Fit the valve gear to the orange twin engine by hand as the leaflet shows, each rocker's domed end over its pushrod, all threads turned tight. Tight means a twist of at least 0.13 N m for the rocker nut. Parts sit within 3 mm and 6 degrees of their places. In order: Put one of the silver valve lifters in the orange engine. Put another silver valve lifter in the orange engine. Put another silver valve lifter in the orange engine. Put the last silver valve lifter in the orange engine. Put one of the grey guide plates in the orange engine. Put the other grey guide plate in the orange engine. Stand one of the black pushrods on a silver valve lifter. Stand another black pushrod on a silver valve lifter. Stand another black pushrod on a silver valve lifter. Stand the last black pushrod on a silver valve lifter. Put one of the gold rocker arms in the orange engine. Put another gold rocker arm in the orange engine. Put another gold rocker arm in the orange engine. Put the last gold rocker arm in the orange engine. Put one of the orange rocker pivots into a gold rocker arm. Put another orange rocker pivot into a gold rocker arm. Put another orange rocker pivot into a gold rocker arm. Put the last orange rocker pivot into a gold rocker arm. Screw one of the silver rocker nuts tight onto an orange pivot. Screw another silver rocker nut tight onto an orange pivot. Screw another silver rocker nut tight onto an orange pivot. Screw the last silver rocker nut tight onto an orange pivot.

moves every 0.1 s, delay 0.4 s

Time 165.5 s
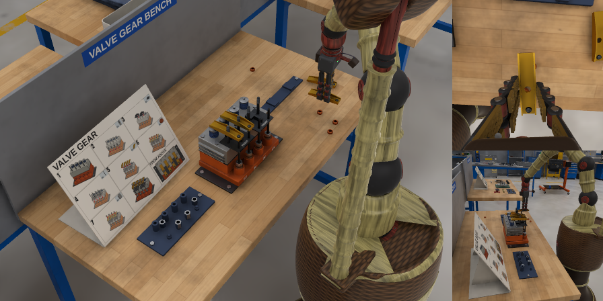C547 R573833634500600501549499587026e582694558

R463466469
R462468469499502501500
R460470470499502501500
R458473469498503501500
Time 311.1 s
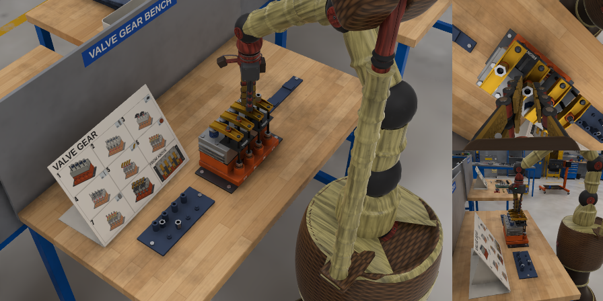C547 R509807591500600500511499401016e564679524

hold
hold
R500499500500499500510
R500499500500499500509
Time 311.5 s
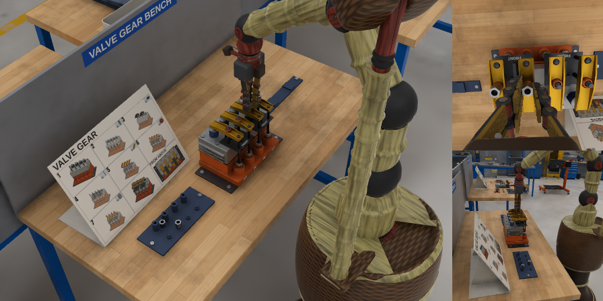C547 R509807591500600500440500420016e564679524

hold
hold
hold
hold
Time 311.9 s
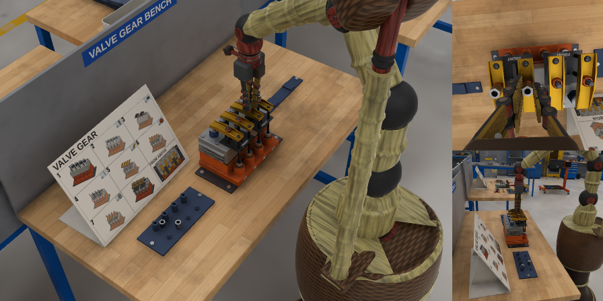C547 R509807591500600500439500421016e564679524

R502498499500494501500
R502497499500473501500
R502497499500452500500
R501498500501440499500
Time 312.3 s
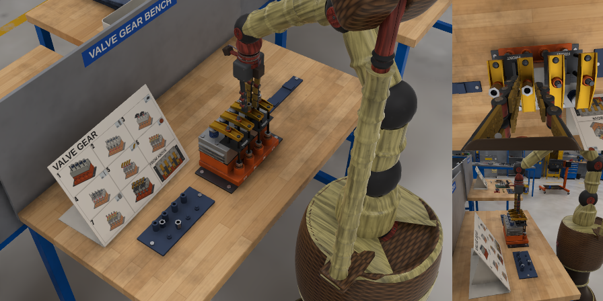C547 R508808591500600500439500420025e564679524

R501499500501437499500
R501499500500437500500
R501498500500437500500
R501498500500437500500
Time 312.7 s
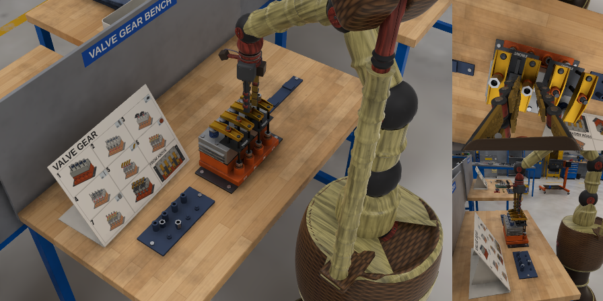C547 R509807591500600500479500402025e564679524

R501498499500437499500
R502498499500437499500
R501498500500437500500
R501498500500437500500
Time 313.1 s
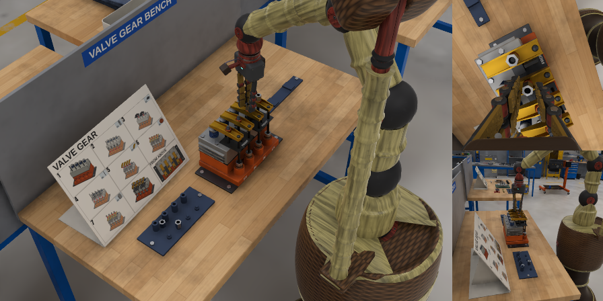C547 R508807591500600500552500415025e564679524

R501498500500437500500
R502498499500437499500
R502498500500437499500
R501498500501437500500
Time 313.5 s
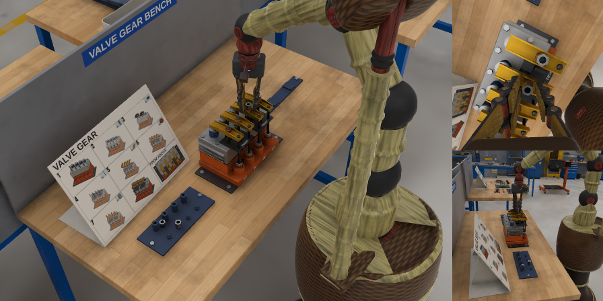C547 R508807591500600500600500497025e564679524

R501499500500437500500
R501499499500437500500
R501498500500436500500
R501498500501436500500
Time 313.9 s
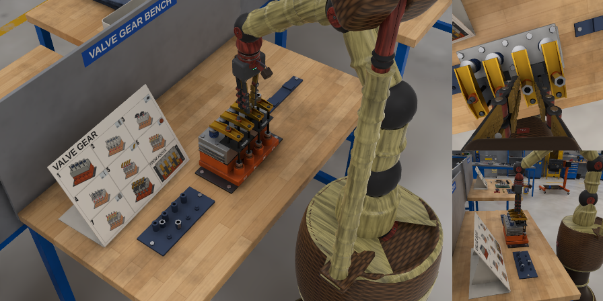C547 R509807591501600500567500575025e564679524

R502498499501437500500
R501498499500437499500
R501498500500437499500
R500498500500437500500
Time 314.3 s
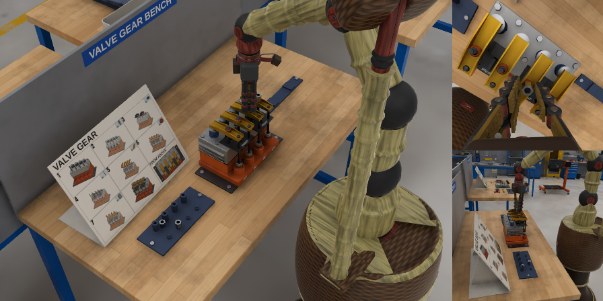C547 R508807591500600500485500599025e564679524

R501498500500443500500
R502498499501464500500
R502499499501485500500
R501499499
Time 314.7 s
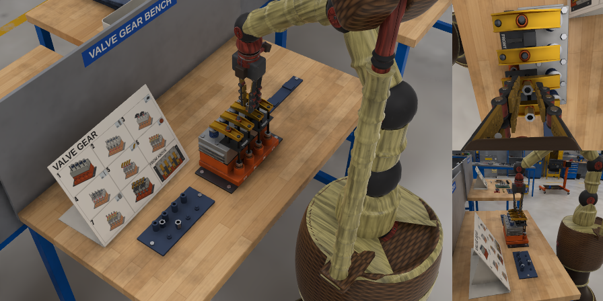C547 R508806591501600500421500561025e564679524

hold
hold
hold
R501498500500500500484
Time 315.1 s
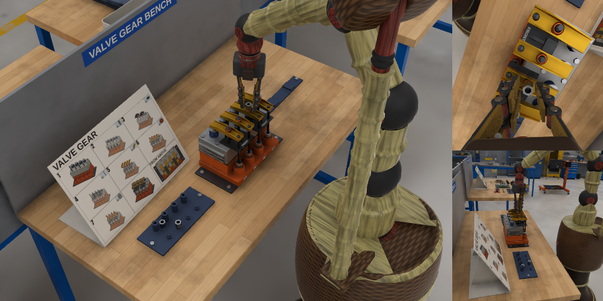C547 R509806591500600501401500511025e565678523

hold
hold
hold
hold
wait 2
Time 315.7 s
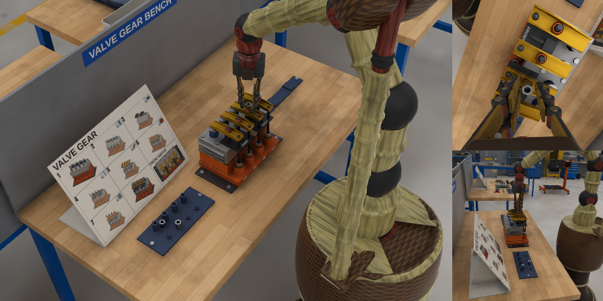C547 R508806591500600501401500511025e564678523

hold
R501499499500506501500
R501499499500527501500
R501499499500549501500
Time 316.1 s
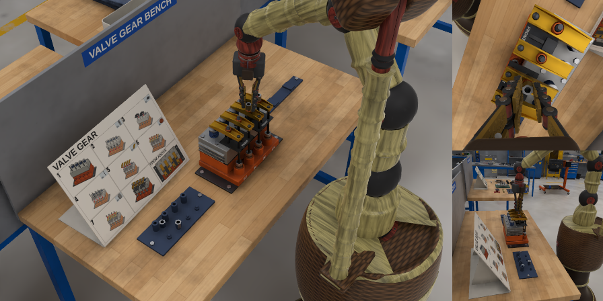C547 R508806591500600501401500511017e564678523

R501499499500561501500
R501499499500563501500
R501499500500563501500
R501499500500563501500
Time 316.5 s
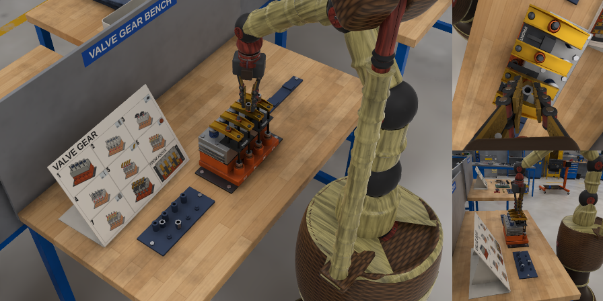C547 R508806591500600501403500525016e564678523

R501499500500563502500
R501499500500563502500
R501499500500563501500
R501499500500563501500
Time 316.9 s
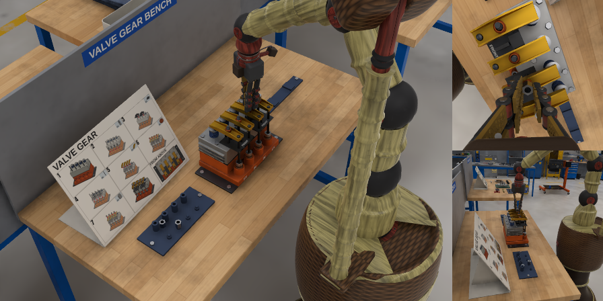C547 R509806591501600501455500589016e564679523

R501499500500563501500
R501499500500563501500
R501499500500563501500
R501499500500563501500
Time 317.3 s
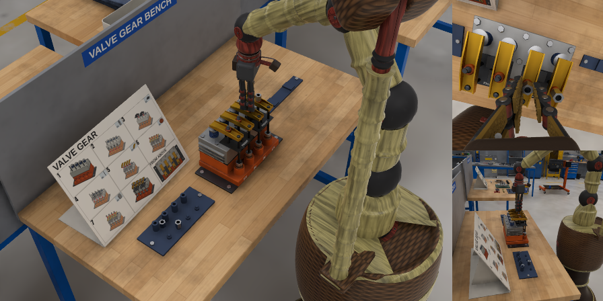C547 R509807591501600500539500592016e564679524

R501499500500564501500
R501499500500564501500
R501499500500563501500
R501499500500560501500
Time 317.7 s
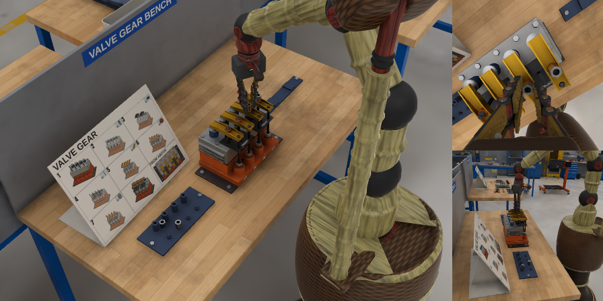C547 R508807591501600500592499539016e564679524

R501499499500483500500
hold
hold
hold
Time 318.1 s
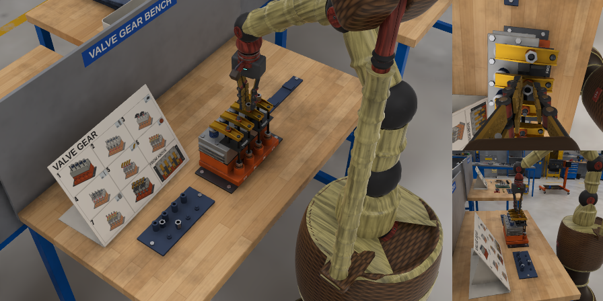C547 R508807591500600499584499445017e564679524

hold
R501498499500510500500
R501498499500521501500
R500498499500527501500
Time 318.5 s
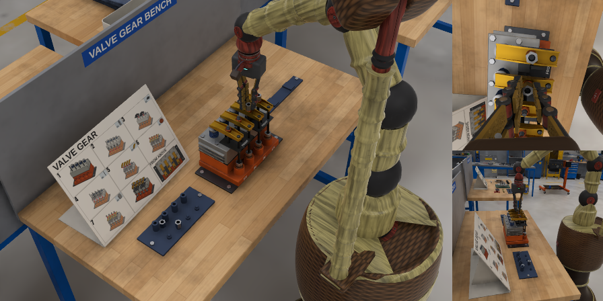C547 R509807591501600499590499457016e564679524

R500498499501526501500
R500498500501517500500
hold
R500498500500502501500
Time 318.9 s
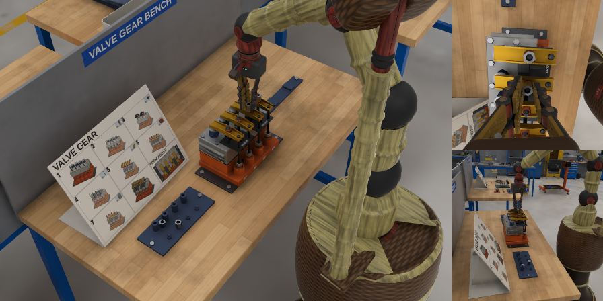C547 R509807591501600499584499446017e564679524

hold
hold
R500498500500500500513
hold
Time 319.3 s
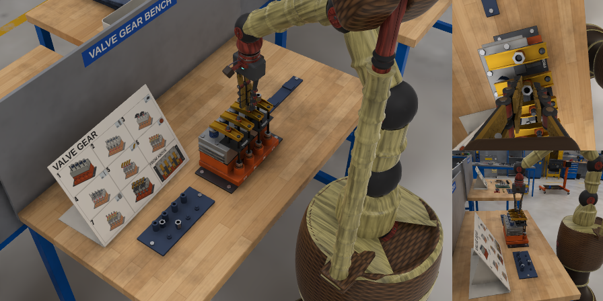C547 R509807591501600500569500428016e564679524

hold
hold
hold
hold
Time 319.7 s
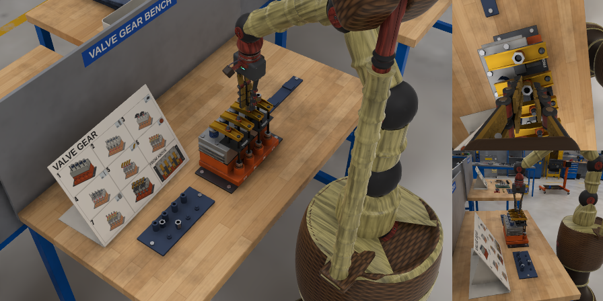C547 R509807591500600500568500427016e564679524

hold
R502496500
R501492499
R501486498
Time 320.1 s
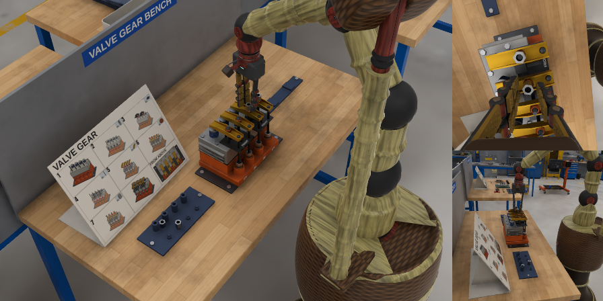C547 R508807591500600500568500427029e564679524

R501484489500499500500
R502485476500498500500
R499489460500492500500
R493493446500484500500
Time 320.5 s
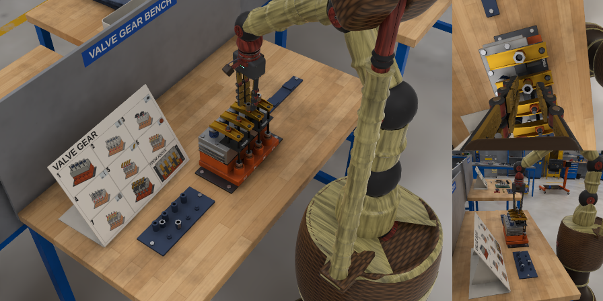C547 R508805591500600500568500427029e565678523

R485500439500474500500
R476509438500466500500
R469518441499460500500
R464525445499458500500
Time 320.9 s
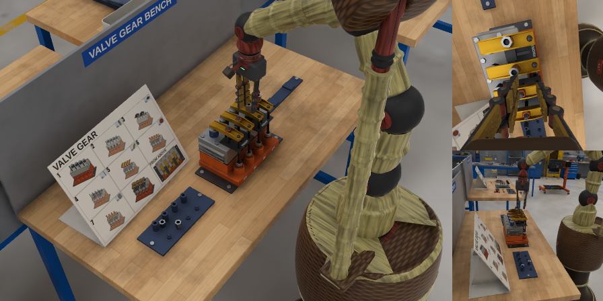C547 R508800580500600500574500432029e569675516

R461530450499457500500
R460533453499457500500
R458535456498457500500
R457536458498457501500
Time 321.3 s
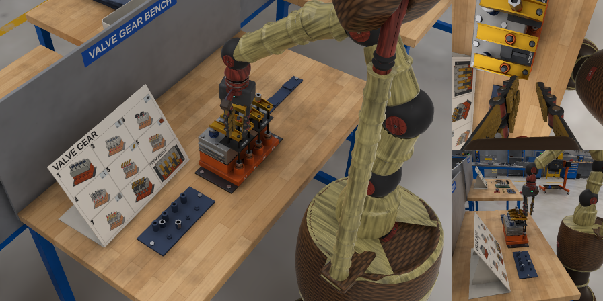C547 R499805555500600501596500473029e571674507

R457538460499458501500
R457538460499459501500
R459538461499464501500
R461537463499473502500
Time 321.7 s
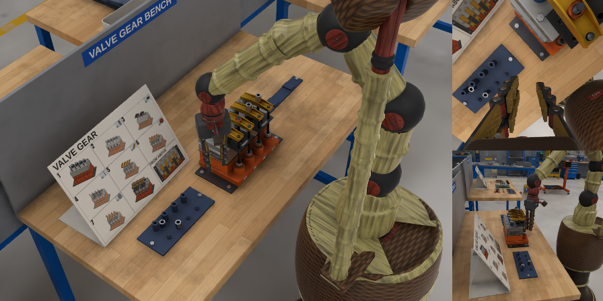C547 R484816539501600501597498524029e558679508

R468533470499483502500
R476527478499492502500
R485519486
R493511493
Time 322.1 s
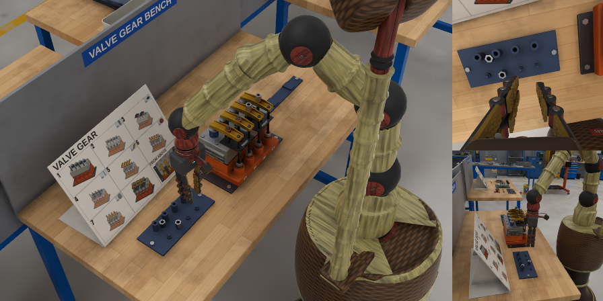C547 R466834521502600500566499575029e539687506

R498504498
hold
hold
hold
